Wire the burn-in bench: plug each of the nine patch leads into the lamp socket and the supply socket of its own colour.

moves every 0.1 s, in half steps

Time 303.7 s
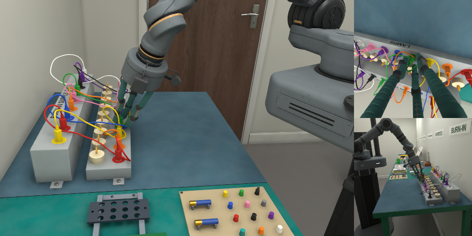C526 R470589426464591521578542454023e533478423

R499500502500500500490
R500500500500500500490
R500500500500500500490
R500500500500500500490
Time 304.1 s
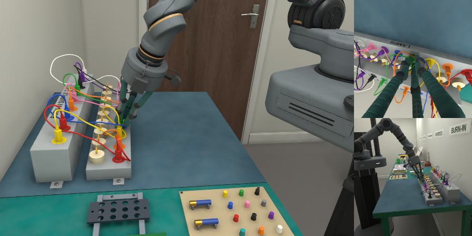C526 R470589426464591521578542454015e533478423

R500500500500500500492
R500500500500500500492
R500500500500500500492
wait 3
R500496500
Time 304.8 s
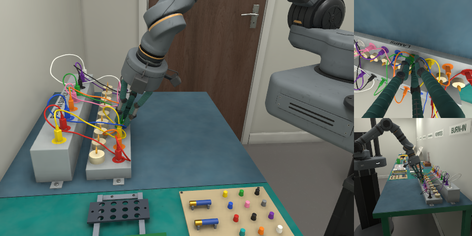C526 R469589426464591522578542454014e533478423

R500490500
R501486498
R501482498
R501482498
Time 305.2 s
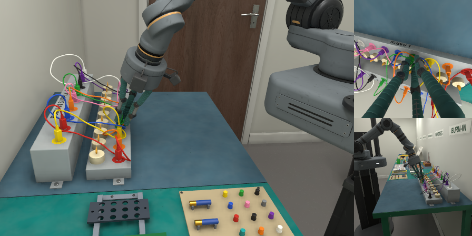C526 R469589426465591521579541453014e533477423

hold
hold
hold
hold
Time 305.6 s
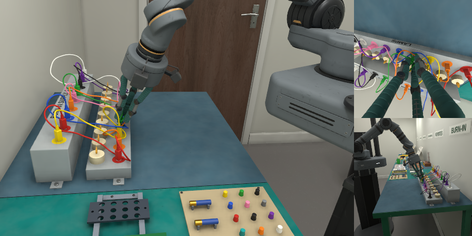C526 R469587426464591521578542454014e534476423

hold
hold
hold
hold
R505500498500496500500
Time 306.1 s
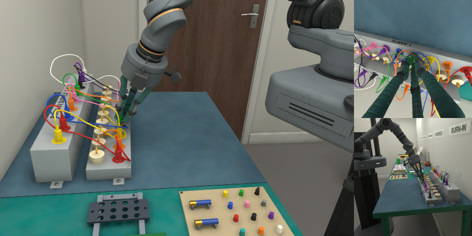C526 R469587426464591521578542454014e534476423

R511500497500492500500
R514500496500488500500
R513500498500488500500
R507500499500490500500
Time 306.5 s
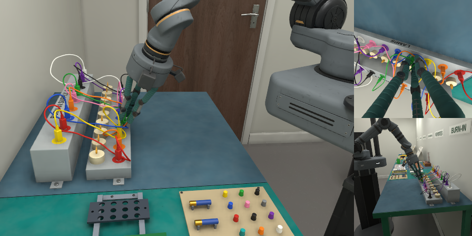C526 R472587425462591518582542460014e537475424

R502500501500492500500
R495500502500492500500
R490500506500492500500
R488500505500492500500
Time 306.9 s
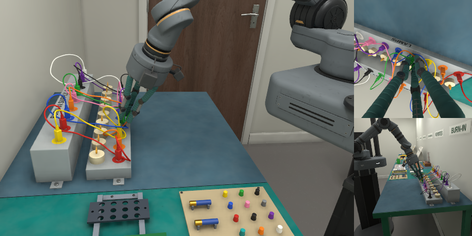C526 R471587426461591516584542465014e537475425

R488498505500494500500
R494498503500496500500
hold
hold
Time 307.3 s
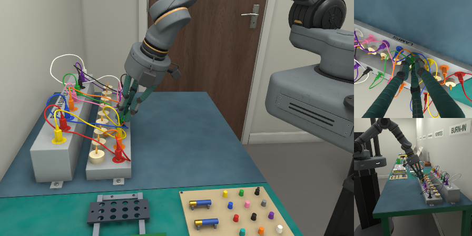C526 R470586427461591515585542468014e536475426

hold
R501500498500508500500
R502500496500518500500
R501500494500524500500
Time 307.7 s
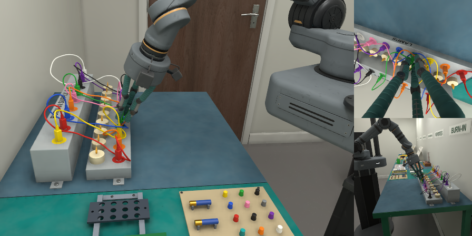C526 R470586426462591518582542460014e535475425

R501500494500526500500
R502500496500530500500
R502500496500532500500
R500500496500532500500
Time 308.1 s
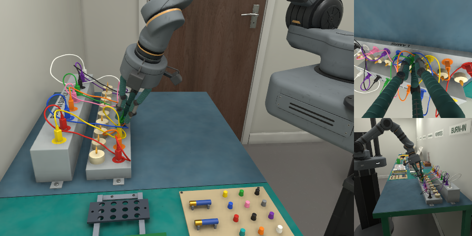C526 R470586425467591526571542443014e533477421

R499500497501534498500
R495500497501534498500
R495500497502534501500
R494500499502530501500
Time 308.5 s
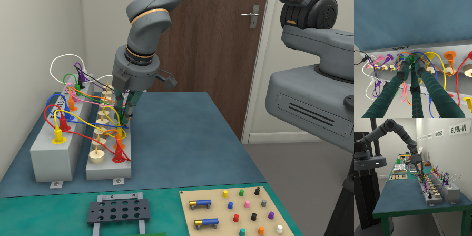C526 R469586425475591534554542427014e529479417

R496500500500528500500
R496500500500524500500
R496500500500520500500
hold
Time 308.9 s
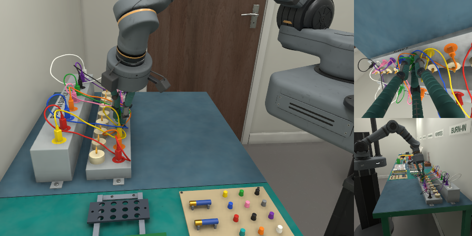C526 R468586425481591537542542419014e525482415

hold
hold
hold
hold
R500500500500502500500
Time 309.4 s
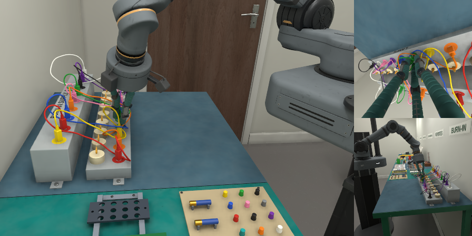C526 R468586425481591537542542419014e524482414

hold
hold
R498500499500508500500
R498500499500518500500
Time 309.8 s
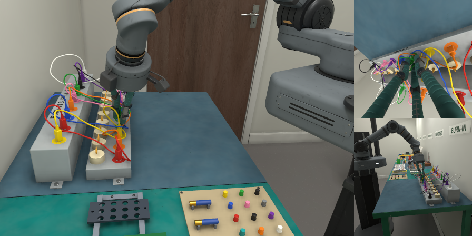C526 R468586425482591538539542418014e524482414

R496500498500526500500
R496500500500530500500
R496500500500532500500
R496500500500534500500
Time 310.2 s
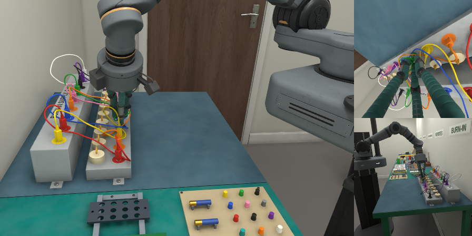C526 R467586425491591540521541411014e519485412

R496500500502538501500
R496500500502538501500
R496500500500538500500
R496500500500536500500
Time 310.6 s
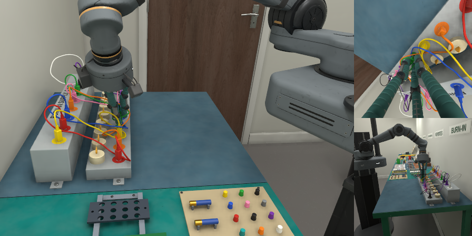C526 R467586425503591542495542409014e512489411

R496500500500534500500
R496500500500530500500
R496500500500526500500
R497500501500522500500
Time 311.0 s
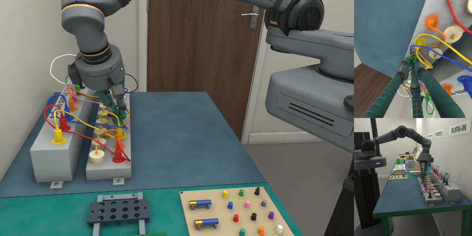C526 R466586425512591540474542413014e507492410

R498500499500514500500
hold
hold
hold
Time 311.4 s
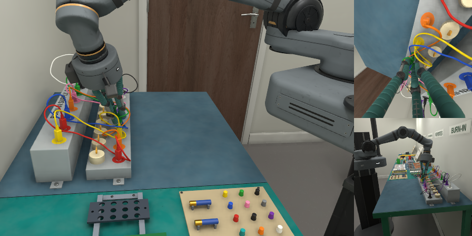C526 R465586425515591539469542415014e506493410

R502502501502500501500
R502504501504500500500
R500506500
R498510499
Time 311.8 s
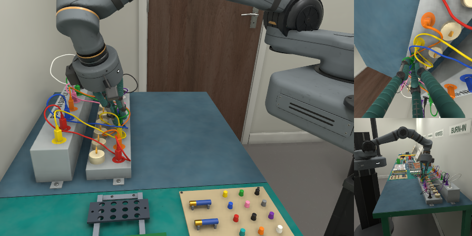C526 R466587425515590541469543415014e505494409

R499514502
R499518502
R499524502
R499526502
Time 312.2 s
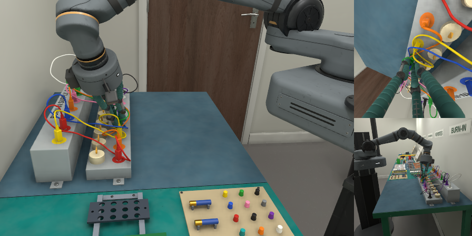C526 R465588425515590541469544416014e505496409

R501524503
R501522503
hold
hold
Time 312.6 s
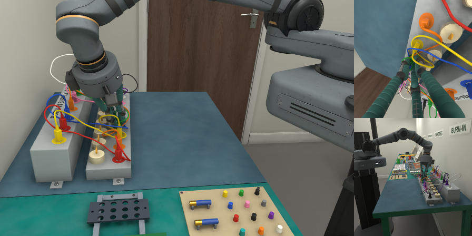C526 R465590425514590542469544416014e504496408

R501508503
R501500503
R502498501
hold
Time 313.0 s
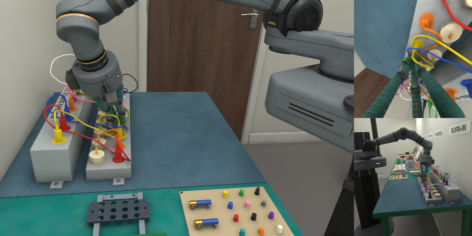C526 R465590425515590541469543415014e505496409

R502498501
hold
R502498501500500500510
R502498501500500500507
hold
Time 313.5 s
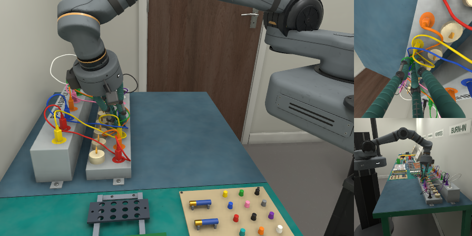C526 R466589425514590540469543415020e505495410

hold
R497494496
R493462483
R490428468
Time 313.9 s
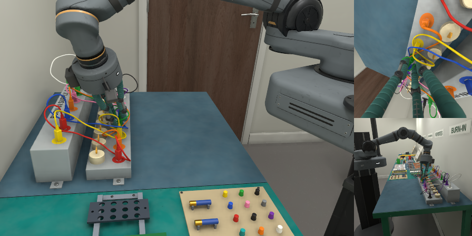C526 R465586424514590540469543415021e505494409

R489400456e505460473
R495388454
R519390469
R540404485501500498500
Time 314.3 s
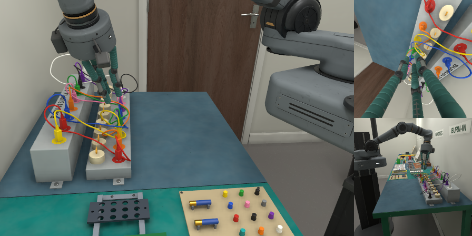C526 R465564415514591540469542415021e509482404

R535442498
hold
hold
hold
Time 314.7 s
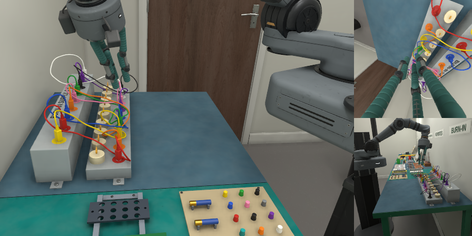C526 R469556415514590540469543415021e512477405

R527500505500500500540
R550500508500500500540
R560498511500500500540
R558500510500500500540
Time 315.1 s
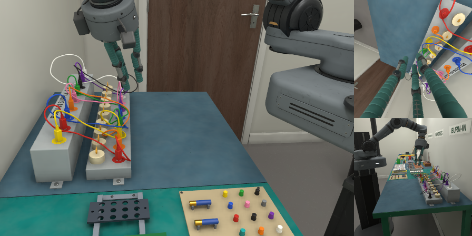C526 R477556416514590541469543415032e519473407

R552500509501500498540
R548500507499502497540
R542500506498502499540
R535500507500500500540
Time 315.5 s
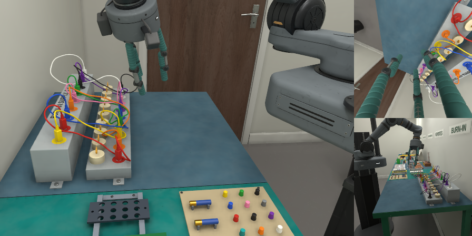C526 R488557418514590540469543415067e527468411

R528498506501500498540
R523500503501500498540
R519500503500500500540
R514500503498500499534
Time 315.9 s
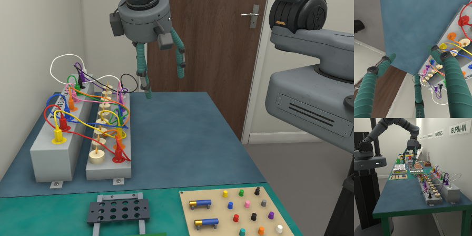C526 R492557419514590541469543415098e531466412

hold
hold
hold
hold
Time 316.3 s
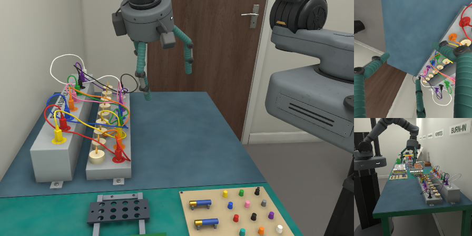C526 R494556419515590540469543415128e531466413

hold
hold
hold
hold
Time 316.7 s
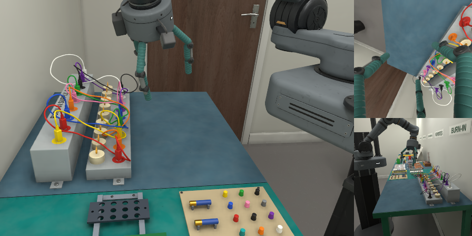C526 R494556419515590540469543415128e531466413

hold
hold
hold
hold
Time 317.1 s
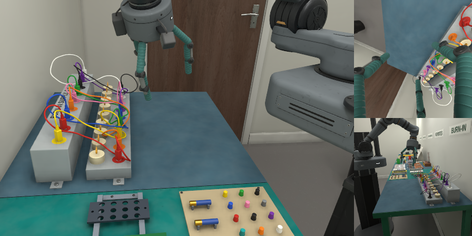C526 R494556419515590540469543415128e531466413

done
